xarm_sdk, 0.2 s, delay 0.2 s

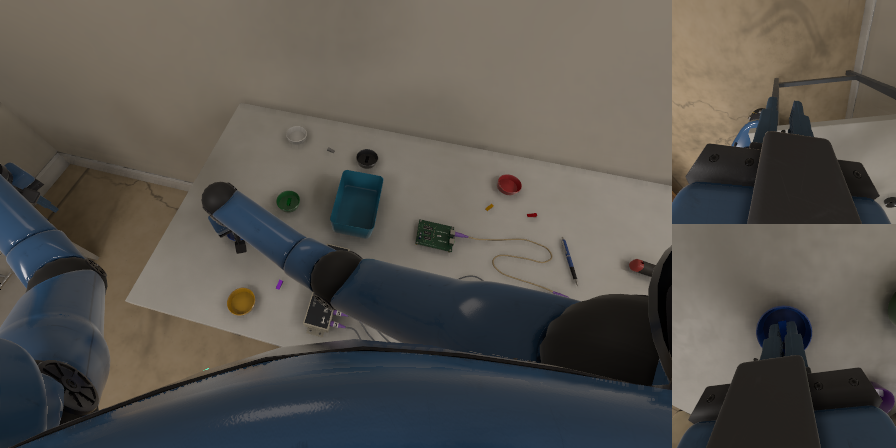R 517 222 26, 20 11 -97, 47 -88 0, 9. L 526 621 181, 8 7 -99, 80 -60 2, 19. Base. Head -6 62. Camera 95 -6 802, 47 -5 -88, -10 -99 0
right.set_servo_cartesian([517.4, 222.5, 25.8, -179.8, -13.3, 28.1])
right.set_gripper_position(80)
left.set_servo_cartesian([525.6, 621.2, 180.8, 178.7, -5.8, 53.3])
left.set_gripper_position(172)
base.move(0.0, 0.0, 0.0)
head.move(-6.0, 62.0)

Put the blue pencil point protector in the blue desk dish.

right.set_servo_cartesian([517.1, 222.7, 20.4, -179.7, -13.5, 28.1])
right.set_gripper_position(3)
left.set_servo_cartesian([525.5, 620.9, 181.0, 178.7, -5.9, 53.3])
head.move(-5.8, 62.0)
